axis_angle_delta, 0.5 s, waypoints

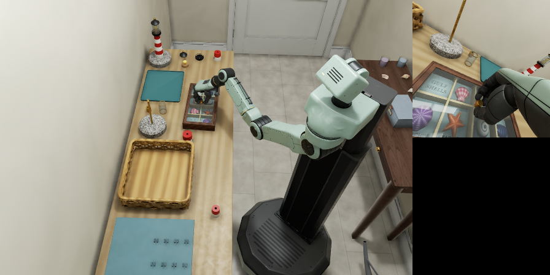R -2 -750 70, 2 -4 -100, 40 -92 4, 13, tips 18 38 148, 31 73 150, 7 69 149, -13 52 67. Base. Camera 948 297 1522, -42 -45 -79, -73 69 0

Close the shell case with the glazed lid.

position: 0.0 0.0 0.0; gripper: 3.6; thumb: 0.1 -1.0 0.0; index: 0.0 1.1 -0.1; middle: 0.1 1.5 0.1; ring: 0.0 -0.3 1.1
base: 0.0 0.0 0.0
